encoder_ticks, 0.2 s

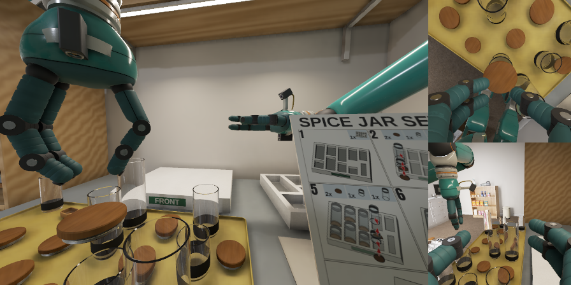R joints 122 78 -122 96 37 63 139, 517 -123 259, 1 100 1, 100 -1 0, 72, tips 0 -45 145, 12 44 147, -12 44 147. L joints 130 64 -83 128 -70 83 19, 363 99 200, 0 2 -100, 30 -95 -2, 26, tips 0 22 145, 12 -21 147, -12 -21 147. Torso joints 395. Base. Camera 188 -13 236, 99 -14 -8, -14 -99 0
3432,2941,655,3143,2469,2769,3634,72,0,-45,145,12,44,147,-12,44,147,3523,2772,1101,3510,1247,2989,2259,26,0,22,145,12,-21,147,-12,-21,147,395,0,0,2048

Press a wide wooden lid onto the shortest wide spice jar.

3432,2941,655,3142,2469,2769,3634,92,0,-59,145,12,58,147,-12,58,147,3522,2772,1101,3509,1247,2989,2259,46,0,36,145,12,-35,147,-12,-35,147,394,0,0,2048
